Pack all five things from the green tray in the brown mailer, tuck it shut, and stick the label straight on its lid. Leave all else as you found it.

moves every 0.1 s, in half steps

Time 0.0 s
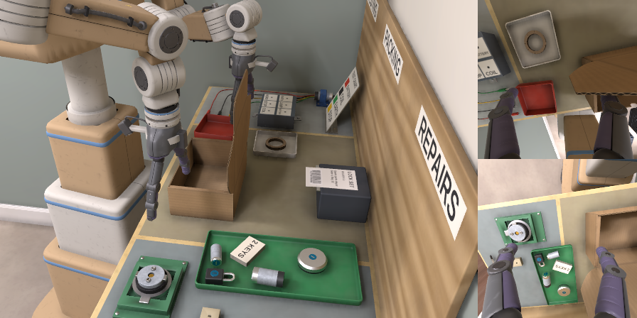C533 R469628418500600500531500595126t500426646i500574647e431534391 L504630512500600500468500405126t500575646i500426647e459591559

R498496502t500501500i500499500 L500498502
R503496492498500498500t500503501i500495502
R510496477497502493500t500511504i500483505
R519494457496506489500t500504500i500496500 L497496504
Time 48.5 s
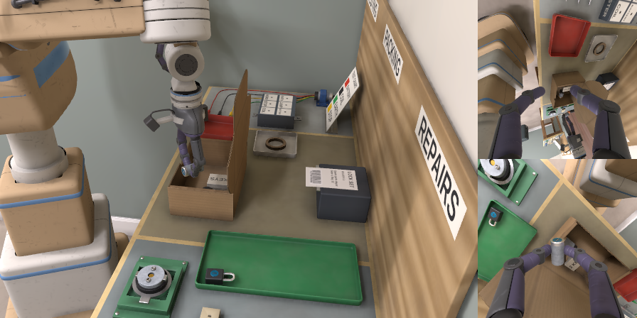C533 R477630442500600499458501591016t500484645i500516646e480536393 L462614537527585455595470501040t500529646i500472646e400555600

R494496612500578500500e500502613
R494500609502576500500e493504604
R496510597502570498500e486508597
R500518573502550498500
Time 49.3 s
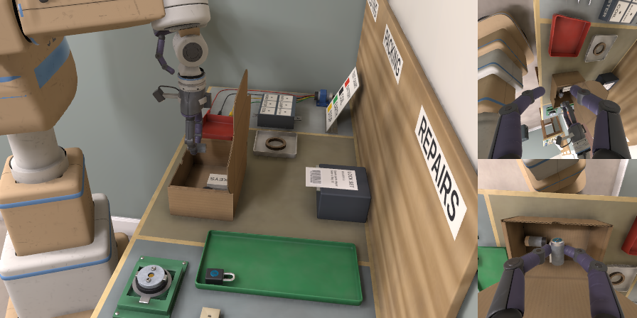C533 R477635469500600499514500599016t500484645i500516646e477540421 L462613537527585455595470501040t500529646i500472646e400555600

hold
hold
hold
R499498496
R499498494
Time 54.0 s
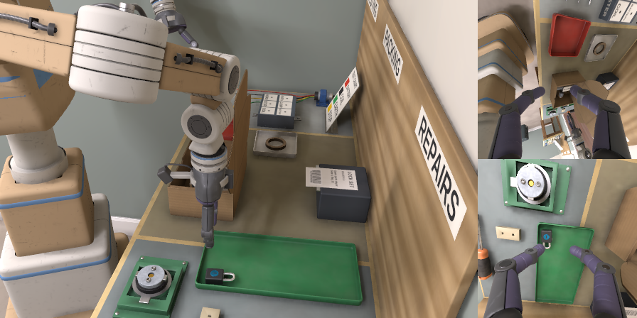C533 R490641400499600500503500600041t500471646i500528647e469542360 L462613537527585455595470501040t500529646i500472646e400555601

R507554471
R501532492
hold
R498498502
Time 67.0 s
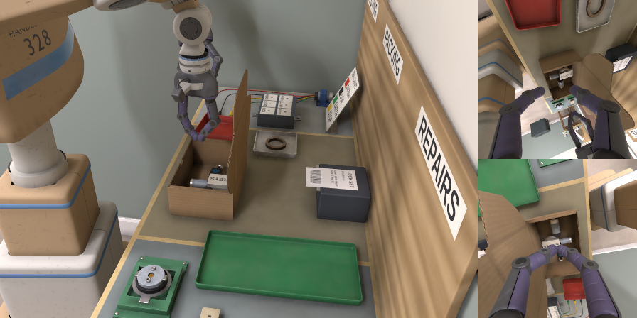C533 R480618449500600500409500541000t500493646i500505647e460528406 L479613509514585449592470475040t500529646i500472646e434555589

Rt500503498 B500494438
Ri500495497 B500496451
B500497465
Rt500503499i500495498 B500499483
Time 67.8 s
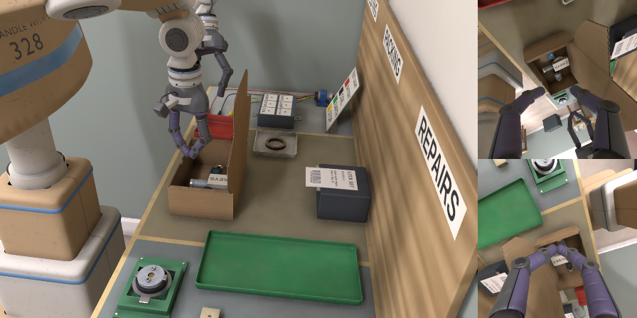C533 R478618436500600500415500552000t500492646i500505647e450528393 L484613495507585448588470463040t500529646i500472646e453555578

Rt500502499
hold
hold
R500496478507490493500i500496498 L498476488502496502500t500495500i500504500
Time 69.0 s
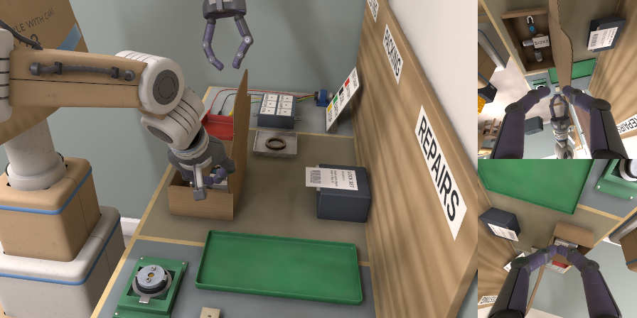C533 R492620415518582555403524496000t500492646i500505647e437538346 L498586472509589455597482483018t500516646i500482646e466527553

R540516517521474483500 L551498474502492502500t500496500i500504500
R516504511512486490500 L522498487500496500500t500496500i500504500
R503498507505496495500 L505496497t500495500i500504500
Lt500496500i500504500
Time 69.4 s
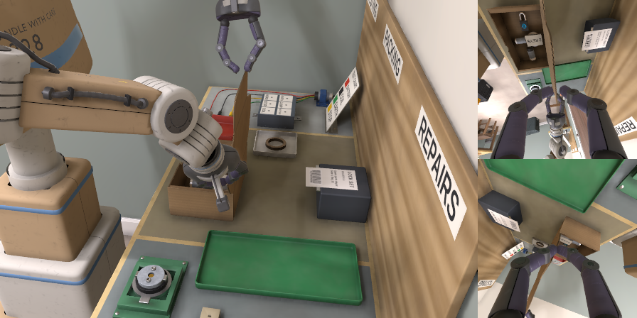C533 R496621416517576562405530489000t500492646i500505647e438544346 L503586469509589456597483485008t500511646i500486646e467525546

R498498502 Lt500495500i500504500
Lt500496500i500504500
Lt500496500i500504500
R499498504 L498500502i500504500
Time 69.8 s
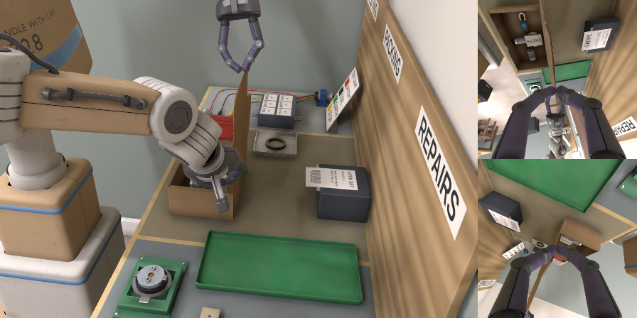C533 R496621416518576562405530490000t500492646i500505647e437544346 L503586470509589456597483485000t500506646i500490646e467525546

Li500504500
Li500505500
Lt500496498i500506497
Rt500502498 Lt500492497i500510496
Ri500497498 Lt500495498i500505497
L498502502i500505498
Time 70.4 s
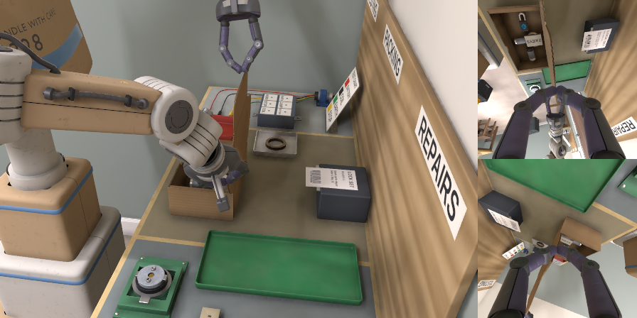C533 R496621417518576562405530490000t500492645i500505646e438544347 L503586470509589456597483485000t500505646i500492647e467525546

Rt500502499 L497508504
L497514506t500497499i500505498
L497514504t500497498
L498512502
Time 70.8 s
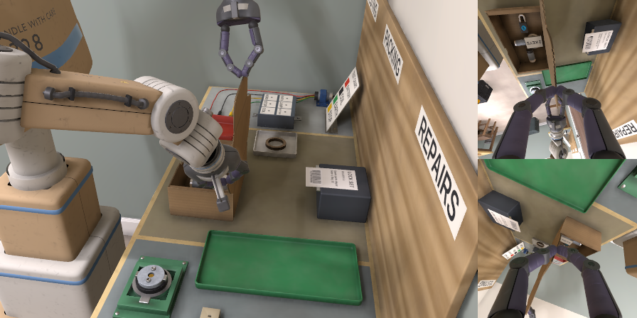C533 R496621417518576562405530490000t500492645i500506646e438544347 L504589470509589456597483485000t500505646i500492647e468527547

L496510501t500497498
L485508504i500504498
L467508505t500497499
L460510508501500496500t500495498i500506497
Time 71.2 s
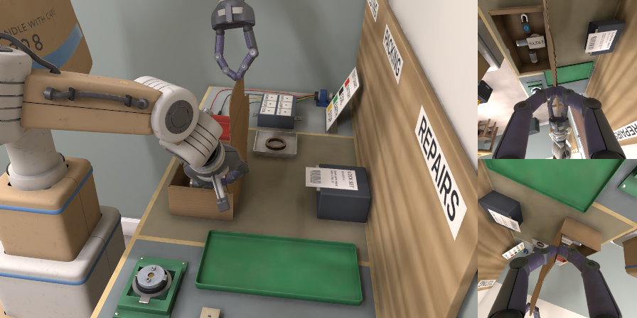C533 R496621417518576562405530490000t500492645i500506646e438544347 L500591471510589456597482486000t500504645i500493646e467529549

L468516507499500494500
L473520506499500492500i500507497
R500498502 L473522506500500490500
L466528507500500490500
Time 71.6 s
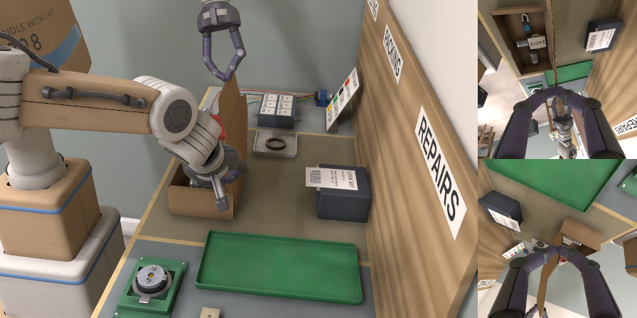C533 R496621417518576562405530490000t500492645i500506646e438544347 L494592471517587454596474486000t500502644i500493645e466530554

L456538509500500490500
L452552510500500490500
L454558509500500488500
L465558506498500486500
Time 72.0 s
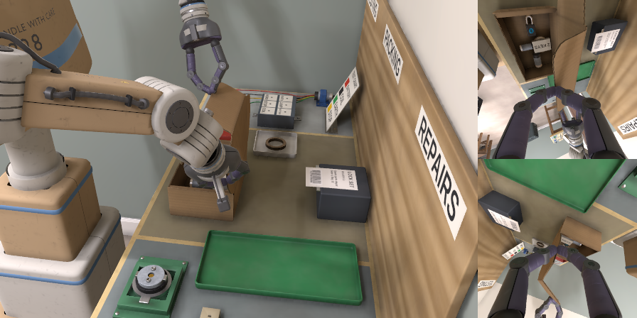C533 R496622417518576562405530490000t500492645i500506646e438544347 L486601473524585454593466486000t500502644i500494646e466536558

L475560504498500486500i500507498
L485558504498500486500t500496499
L496548501498500488500t500497499i500508497
L498524502t500498499i500507497
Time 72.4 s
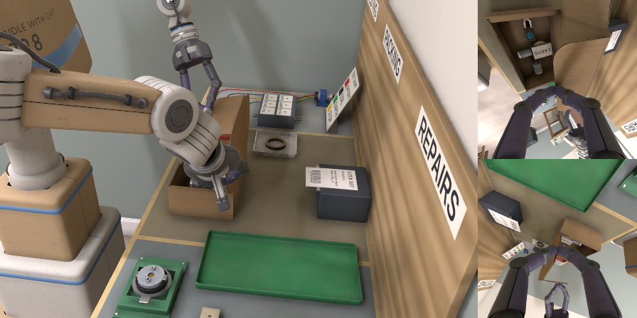C533 R496621417518577562405530490000t500492645i500506646e438544347 L484612473532582452590458486000t500503645i500492647e466544559

L491490505500498502500t500504500i500501498
L483464515499500506500t500510500i500495499
L480454533493504503500t500512501i500492500
L489464555489508502500t500511501
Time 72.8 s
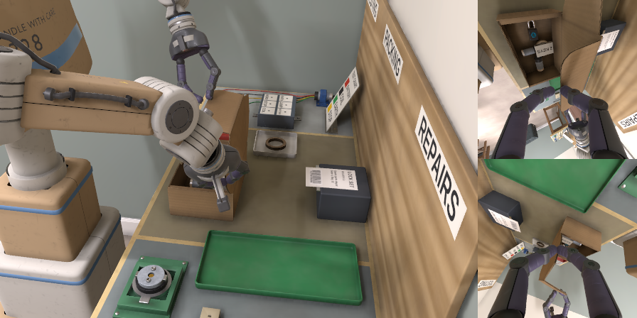C533 R496621417518576562405530490000t500492645i500506646e438544347 L481605477530581450590459487011t500515646i500487646e463542564

L503482580489512504500t500507501e433508598
Ri500496499 L520496599491514507500t500504500
L530500610493518507500
L542510612492520509500t500499500i500505500
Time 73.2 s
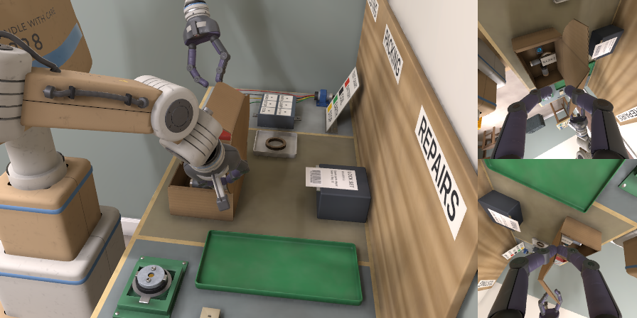C533 R496621417518577562405530490000t500492645i500505646e438544347 L486605498520579442590462479019t500520646i500484647e448544584

L561522607492520511500t500499500
L572534589494518509500i500505500
L578544566494518509500i500506500
L571546534497516508500i500505500
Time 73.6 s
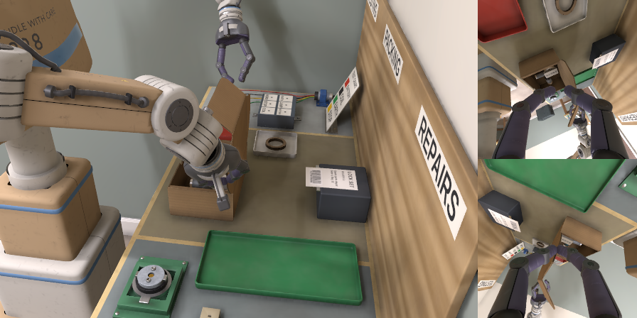C533 R496621417518577562405530490000t500492645i500505646e438544347 L501613515506577436589468469012t500519646i500491647e446547586

R496498499 L554544505499514506500i500506500
R494496499 L537538486501510504500t500495499i500505498
R494496501 L525530482502506502500t500485494i500518490
R494496501 L514518486500504500500t500495500i500501500
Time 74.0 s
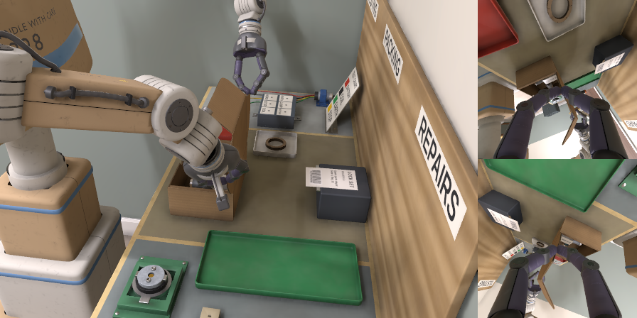C533 R496621417518577562405530490000t500492645i500505646e438544347 L509621513499577436588471463000t500512644i500500644e456549575

L505508493t500498501
R496496501
Lt500496500i500499501
Lt500496500
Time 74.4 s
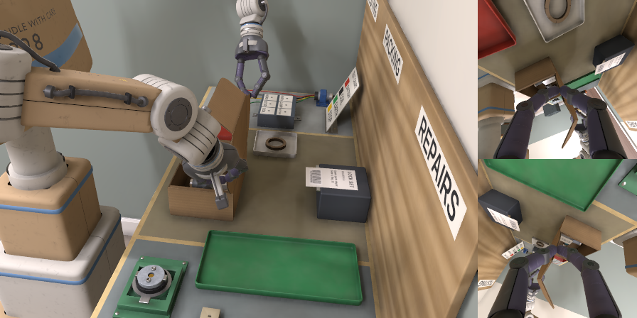C533 R495621418518577562405530490000t500492645i500505646e438544347 L509621513499576435588470463000t500511646i500496647e458550573

Lt500496500
Lt500495500
Lt500495498i500508497
Lt500496498i500506497
R496498497i500497498 L494496497
hold
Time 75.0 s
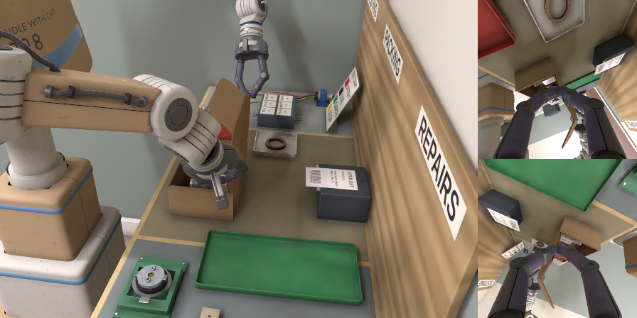C533 R495621417518577562405530490000t500492645i500505646e438544347 L509621512499576435588470463000t500508646i500496647e458550573

L496496497
R496496497
L496496497t500497499i500505498
R496496499
R499498508 L497496491
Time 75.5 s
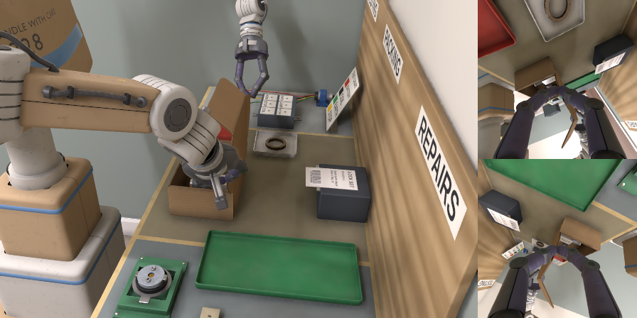C533 R495621417518577562405530490000t500492645i500505646e438544346 L509621512499576435588470463000t500508646i500495647e457550573

R502498514 L496496485t500497498
R501498516 L495496481
R500496514 L495498483
R498498512 L492498485
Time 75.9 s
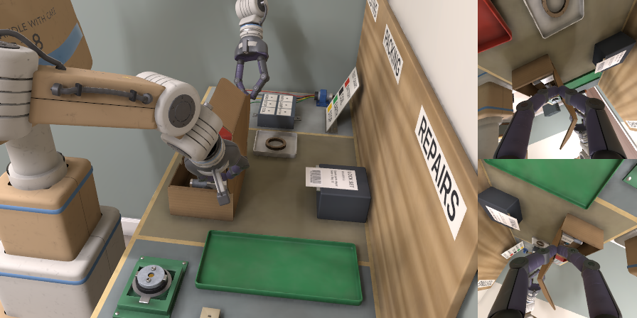C533 R496621420518577562405530490000t500492645i500505646e439544348 L509621509499576435588470463000t500509646i500496647e458550572

R494498511 L490496486i500504498
R490498511 L487496490t500498499
R488496512t500504499i500493498 L485496491t500496498i500508496
R482496513i500492498 L479496492i500509496
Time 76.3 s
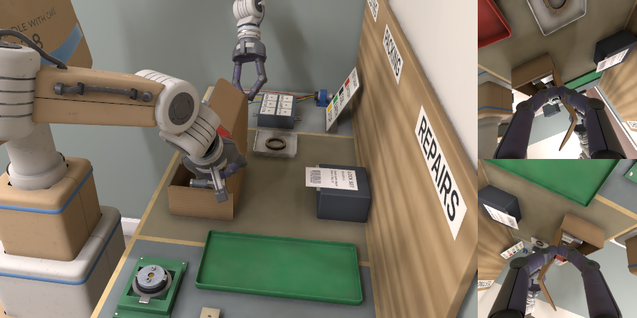C533 R495621422518577561405530490000t500493644i500505645e439544349 L507621508499577436588470463000t500507645i500496646e457550573

R477496515502502500500t500504499i500491497 L475496492498498500500t500496499
R471498517504504499500 L467496489496496499500
R468498521504506499500t500504499i500490496 L464498486496494499500i500510496e478504523
R465500527506510499500t500503499i500491496 L460498483494490501500
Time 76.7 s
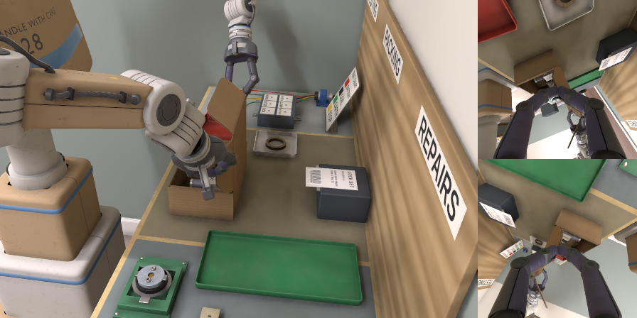C533 R490621424520576562405530493000t500494645i500505646e437545346 L502621507501576435589470466000t500507645i500496646e453551578

R463500530508514499500t500505498i500488495 L457500481494484501500t500495498i500513495
R464500535509522497500t500506498i500487494 L456500474492480501500
R467500541511528498500 L457500469490474500500t500493498i500514494
R474500548512534498500t500505499i500491497 L460500459488466502500t500495498i500510495
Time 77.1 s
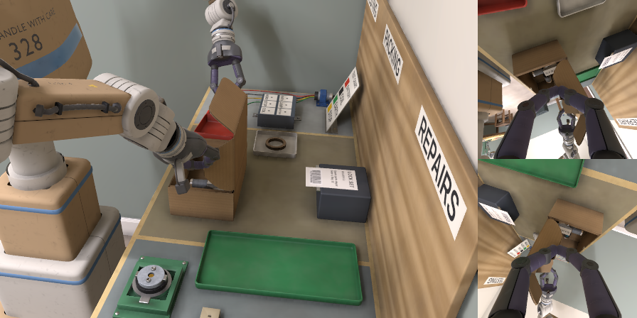C533 R483621431529572563405531509000t500494645i500503646e435549343 L494621503510573432593469480000t500507645i500498646e446554585

R479500553514542498500e511532518 L465500454486458502500t500496498i500508496
R487500557512550498500e524532536 L472500449486450502500t500495498i500507496
R495500556512556500500t500506497i500490495e535534556 L479498446488444502500t500494497i500509495
R503500553510560502500t500507497 L487498445489440504500t500493497i500511494
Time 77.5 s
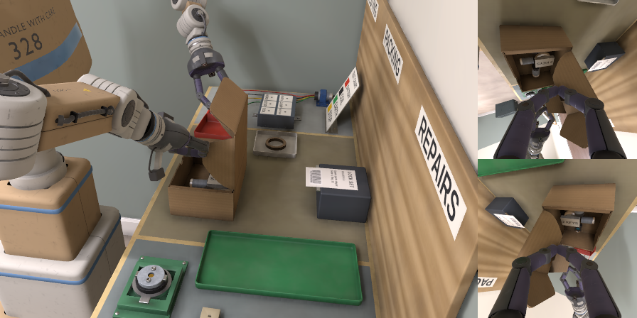C533 R481622442550567555414529543000t500493646i500504647e439556350 L489622492532567433594470516000t500508646i500496647e442559587

R507498542508554503500t500508497i500488494 L493496454493446505500t500492497i500512494
R503496521504526501500t500510496i500485493 L497496479498474502500t500491496i500514493
R497496491498492498500i500485492 L499498508500508498500
R492500450492452497500t500502497i500494495 L507500544507550495500t500498498i500505496
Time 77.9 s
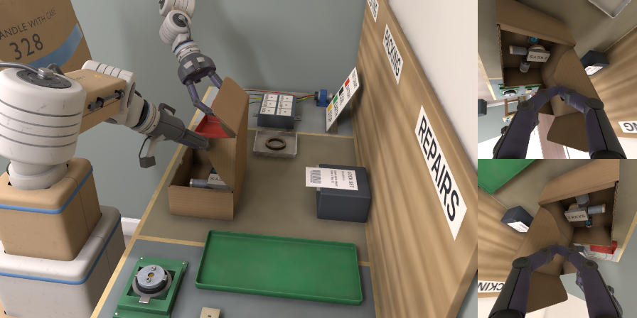C533 R482622447559566546424527559000t500493646i500505647e444558358 L488622488544566439590473535000t500507646i500496647e444562585

R495496422486424498500t500488500i500511499 L517498570513578494500t500511500i500489499
R517488408484418499500t500479500i500523500 L542488580517582495500t500520500i500477500
R540482415484430501500t500480501i500523501e484438473 L562482569517568497500t500519501i500477501
R548478443485446504500 L563476539516552499500
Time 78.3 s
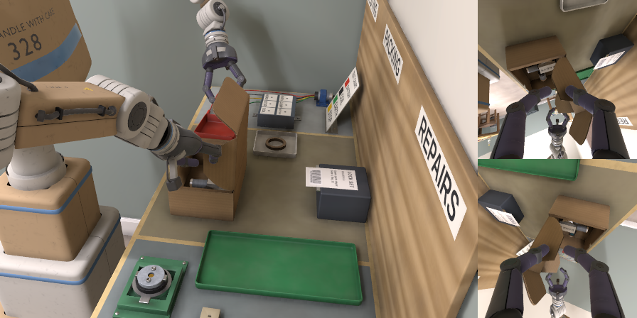C533 R485621431532572562406531512031t500475646i500522647e435548344 L495621502512571431594469484029t500525646i500479647e445555585

R540474478488462502500t500496500i500506500 L546474506514538498500
R526476500491476503500 L526476490511524498500i500498500
R515480507494488501500 L512480486506512499500
R508484511 L505484485504506499500
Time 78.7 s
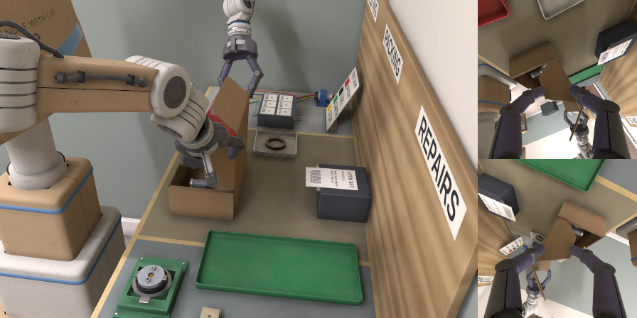C533 R492617429518576562405530491040t500471646i500528647e440542349 L502617502500576435588470464040t500529646i500472647e455550576

R508488515498498500500 L503486480
R509492518 L502492476
R509496522 L502494474
R508496524 L500494474
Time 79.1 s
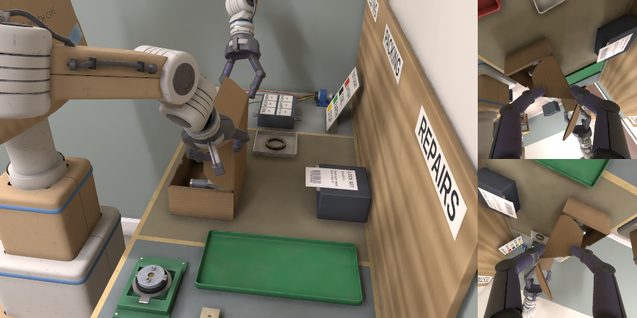C533 R494616433517577562405530489040t500471646i500528647e442541353 L503616498499576436588470463040t500529646i500472647e458550573

R508494524 L499494471500500500500
R508494526 L499494469
R507496530 L499496467e518496477
R505496529 L497496467
